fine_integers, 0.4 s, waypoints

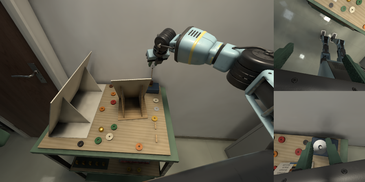R 714 -236 221, 53 1 -85, 3 -100 1, 28. L 260 240 388, 0 0 -100, 0 -100 0, 110. Base. Head -12 43. Camera 138 -17 562, 72 -15 -68, -21 -98 0
71402,-23629,22121,-30144,-478,-8710,2841,26000,23959,38838,-31413,10,-7,11000,0,0,0,-2069,7468

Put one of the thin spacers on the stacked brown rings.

71341,-23544,21264,-30094,-472,-8753,2558,26001,23982,38842,-31425,-24,-18,11000,34,-54,8,-2069,7468
